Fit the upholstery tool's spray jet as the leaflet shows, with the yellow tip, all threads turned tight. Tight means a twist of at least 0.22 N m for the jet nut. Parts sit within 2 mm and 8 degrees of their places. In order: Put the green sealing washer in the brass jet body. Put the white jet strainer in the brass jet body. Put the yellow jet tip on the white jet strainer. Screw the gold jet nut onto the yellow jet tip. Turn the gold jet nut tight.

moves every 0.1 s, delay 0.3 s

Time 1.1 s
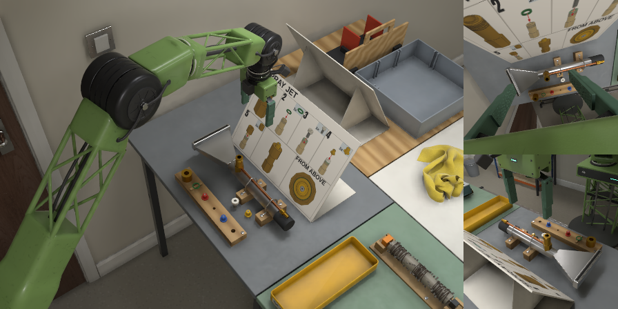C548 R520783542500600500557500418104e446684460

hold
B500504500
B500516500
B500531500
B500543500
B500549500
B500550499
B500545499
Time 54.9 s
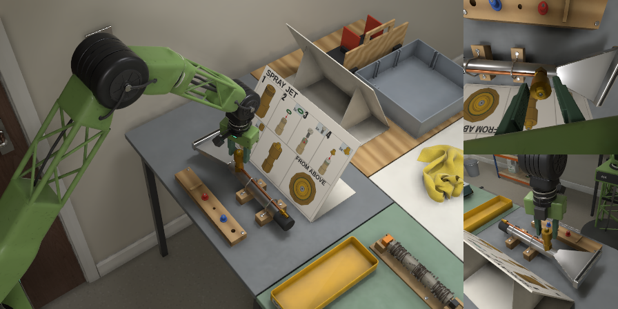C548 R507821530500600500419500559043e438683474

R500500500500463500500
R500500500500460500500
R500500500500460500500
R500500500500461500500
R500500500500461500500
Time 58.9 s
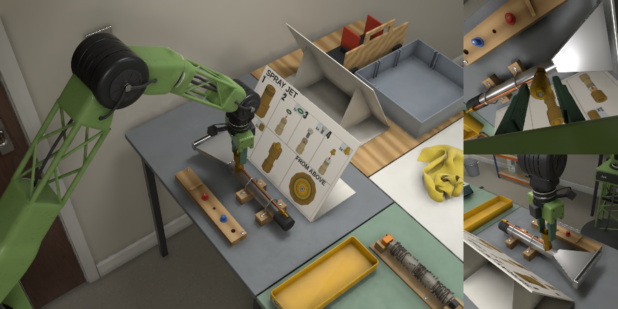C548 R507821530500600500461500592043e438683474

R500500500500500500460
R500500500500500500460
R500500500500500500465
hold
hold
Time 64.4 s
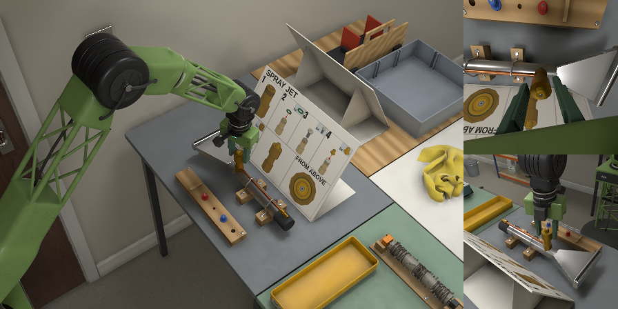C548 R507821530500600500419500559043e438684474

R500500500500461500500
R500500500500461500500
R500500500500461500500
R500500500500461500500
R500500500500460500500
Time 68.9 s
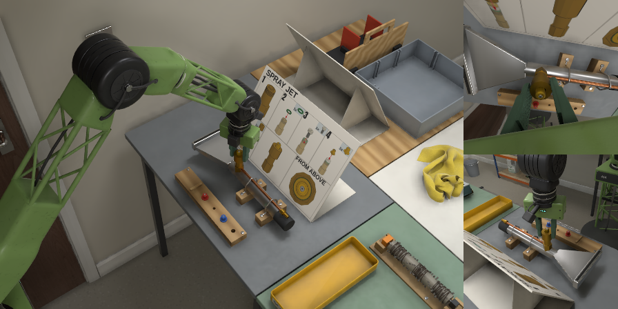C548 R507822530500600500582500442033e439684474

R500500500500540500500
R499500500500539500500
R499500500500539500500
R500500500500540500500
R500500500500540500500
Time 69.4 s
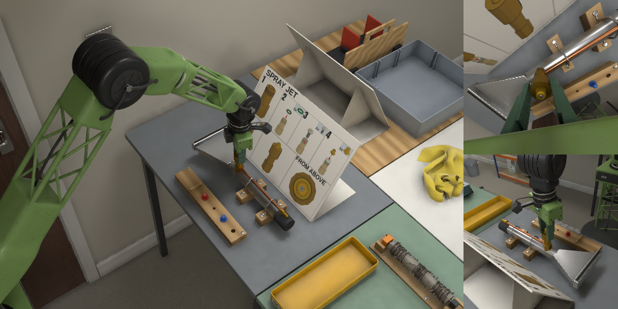C548 R507822530500600500519500402033e439684474

R500500500500539500500
R499500500499539500500
R499500500499540500500
R500500500500540500500
R500500500500539500500
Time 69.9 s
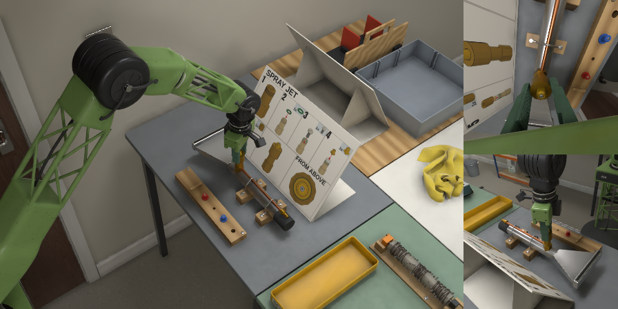C548 R507822530500600500446500416033e439684474

R500500500499539500500
R499500500500537500500
R499500500500533500500
R500500500500528500500
R500500500500524500500
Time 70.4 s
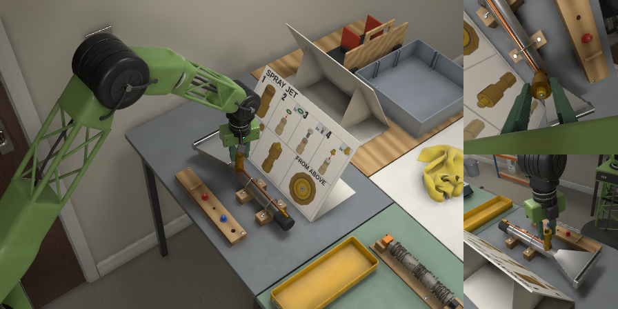C548 R507822530500600500403500477033e439684474

R500500500500520500500
R500500500500516500500
R500500500500513500500
R500500500500512500500
R500500500500510500500
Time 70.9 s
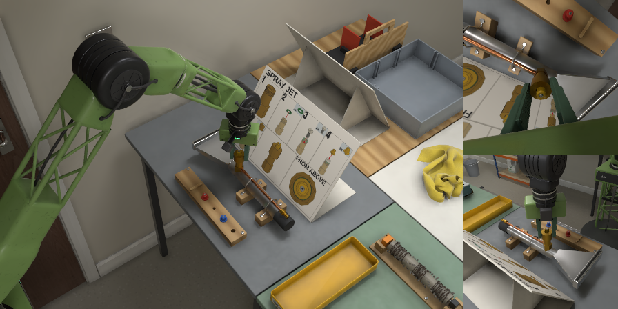C548 R507822530500600500403500523033e439684474

R500500500500509500500
R500500500500507500500
hold
hold
R500500500500503500515
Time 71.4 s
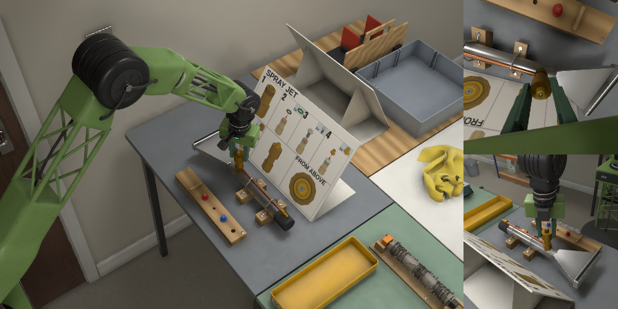C548 R507822530500600500408500539033e439684474

hold
hold
hold
R500498500500500500500
R500492500
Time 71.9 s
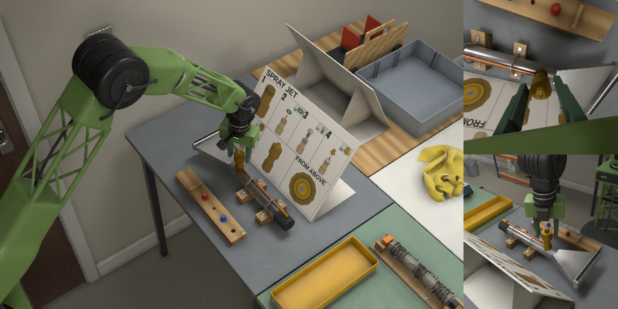C548 R507822530500600500409500542048e439684474

R500485500500500500540
R499477500500500500540
R500471500500500500540
R500468500500500500540
R500471500500500500530
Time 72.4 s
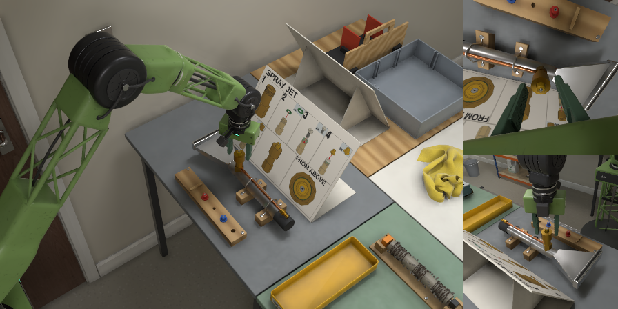C548 R507817530500600500409500542054e437682473

R500477500
R500483500
R500492500
R500498500
hold
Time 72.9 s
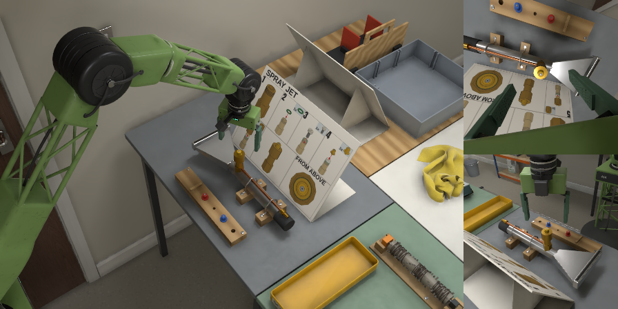C548 R507802530500600500409500542104e432676469

hold
hold
hold
hold
hold
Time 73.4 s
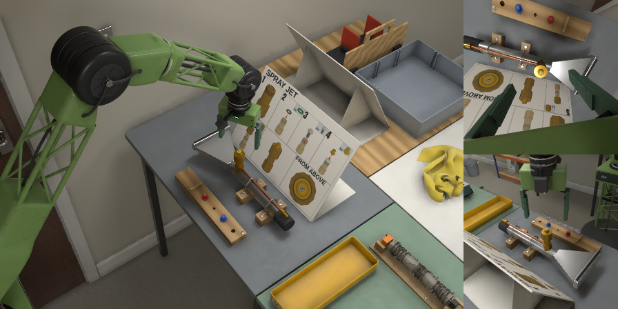C548 R507800530500600500409500542104e431675468

hold
hold
hold
hold
hold
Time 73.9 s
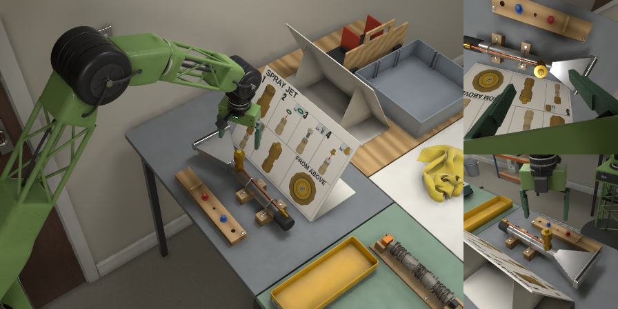C548 R507800530500600500409500542104e431675468

done
